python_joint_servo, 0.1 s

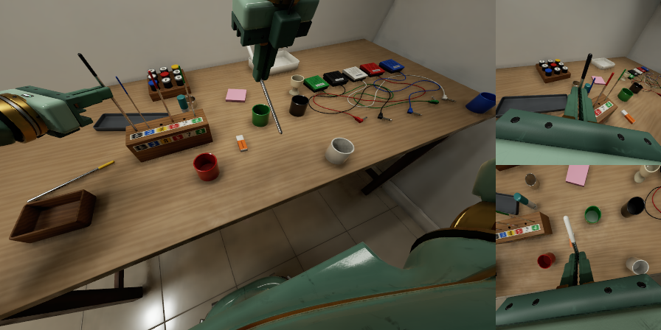R joints 143 43 -100 111 140 -107 99, 515 -176 1028, 26 1 -96, 3 -100 -1, 6. L joints 79 56 -55 121 62 -43 43, 626 137 993, 74 -62 -26, -64 -77 1, 4. Torso joints 170. Base. Camera 214 -27 1190, 53 -21 -82, -37 -93 0
right.servo_j([2.503, 0.749, -1.739, 1.944, 2.451, -1.869, 1.736])
right.gripper.move(0.006)
left.servo_j([1.378, 0.980, -0.968, 2.108, 1.077, -0.750, 0.744])
left.gripper.move(0.004)
torso.move(0.170)
base.move(0.000, 0.000, 0.000)

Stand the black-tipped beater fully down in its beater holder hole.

right.servo_j([2.503, 0.749, -1.739, 1.944, 2.452, -1.869, 1.736])
right.gripper.move(0.000)
left.servo_j([1.335, 0.979, -0.968, 2.109, 1.031, -0.723, 0.742])
left.gripper.move(0.000)
